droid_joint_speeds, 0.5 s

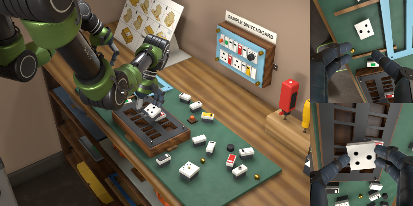R joints -35 22 64 13 -114 22, 473 76 121, 15 8 -98, 96 23 17, 39, tips 0 -27 145, 12 29 147, -12 29 147. L joints 31 -2 102 32 -75 126, 460 387 167, 0 0 -100, 93 -36 0, 33, tips 0 26 146, 12 -24 147, -12 -25 147. Torso joints 845. Base. Camera -122 -948 1006, 41 69 -59, 84 -55 -6

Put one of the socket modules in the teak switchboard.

[-0.04, 0.09, -0.24, 0.17, 0.04, 0.29, 0.81, 0.000, 0.000, 0.000, 0.000, 0.000, 0.000, 0.000, 0.000, 0.000, 0.00, 0.00, 0.00, 0.00, 0.00, 0.00, 0.74, 0.000, 0.000, 0.000, 0.000, 0.000, 0.000, 0.000, 0.000, 0.000, 0.000, 0.000, 0.000, 0.000]
